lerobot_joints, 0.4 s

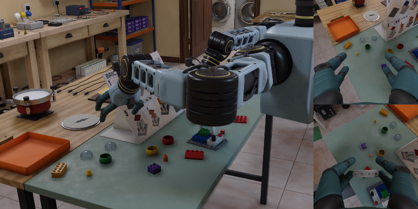R joints 84 28 -87 119 -108 61 -66, 390 82 213, 19 53 -83, 94 -34 0, 44, tips 19 -30 131, 19 30 131, -19 37 132, -19 -37 132. L joints 78 110 -79 134 -92 44 -82, 441 358 260, 66 -22 -72, -32 -95 0, 85, tips 19 51 131, 19 -50 131, -19 -50 131, -19 50 131. Torso joints 703. Base. Camera -382 1065 669, 64 -68 -35, -74 -67 -4
{"right_j1.pos": 83.8, "right_j2.pos": 28.0, "right_j3.pos": -87.3, "right_j4.pos": 119.4, "right_j5.pos": -108.1, "right_j6.pos": 60.8, "right_j7.pos": -66.0, "right_grip.pos": 39, "right_thumb_x.pos": 18.6, "right_thumb_y.pos": -30.1, "right_thumb_z.pos": 131.1, "right_index_x.pos": 18.6, "right_index_y.pos": 29.8, "right_index_z.pos": 131.3, "right_middle_x.pos": -18.6, "right_middle_y.pos": 37.3, "right_middle_z.pos": 131.8, "right_ring_x.pos": -18.6, "right_ring_y.pos": -37.4, "right_ring_z.pos": 131.8, "left_j1.pos": 78.4, "left_j2.pos": 110.0, "left_j3.pos": -78.6, "left_j4.pos": 133.7, "left_j5.pos": -92.4, "left_j6.pos": 43.8, "left_j7.pos": -81.9, "left_grip.pos": 76, "left_thumb_x.pos": 18.6, "left_thumb_y.pos": 50.7, "left_thumb_z.pos": 130.9, "left_index_x.pos": 18.6, "left_index_y.pos": -50.3, "left_index_z.pos": 131.2, "left_middle_x.pos": -18.6, "left_middle_y.pos": -49.8, "left_middle_z.pos": 131.4, "left_ring_x.pos": -18.6, "left_ring_y.pos": 50.4, "left_ring_z.pos": 130.9, "t1.pos": 703.2, "forward.pos": 0.0, "left.pos": 0.0, "turn_left.pos": 0.0}

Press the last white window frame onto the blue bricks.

{"right_j1.pos": 77.1, "right_j2.pos": 41.9, "right_j3.pos": -86.8, "right_j4.pos": 111.8, "right_j5.pos": -88.0, "right_j6.pos": 56.6, "right_j7.pos": -113.7, "right_grip.pos": 40, "right_thumb_x.pos": 18.6, "right_thumb_y.pos": -30.2, "right_thumb_z.pos": 131.2, "right_index_x.pos": 18.6, "right_index_y.pos": 30.2, "right_index_z.pos": 131.3, "right_middle_x.pos": -18.6, "right_middle_y.pos": 15.2, "right_middle_z.pos": 127.8, "right_ring_x.pos": -18.6, "right_ring_y.pos": -15.3, "right_ring_z.pos": 127.8, "left_j1.pos": 78.4, "left_j2.pos": 110.0, "left_j3.pos": -78.6, "left_j4.pos": 133.6, "left_j5.pos": -92.4, "left_j6.pos": 43.9, "left_j7.pos": -82.0, "left_grip.pos": 76, "left_thumb_x.pos": 18.6, "left_thumb_y.pos": 50.9, "left_thumb_z.pos": 130.9, "left_index_x.pos": 18.6, "left_index_y.pos": -50.7, "left_index_z.pos": 131.1, "left_middle_x.pos": -18.6, "left_middle_y.pos": -50.2, "left_middle_z.pos": 131.3, "left_ring_x.pos": -18.6, "left_ring_y.pos": 49.6, "left_ring_z.pos": 131.3, "t1.pos": 703.1, "forward.pos": 0.0, "left.pos": 0.0, "turn_left.pos": 0.0}
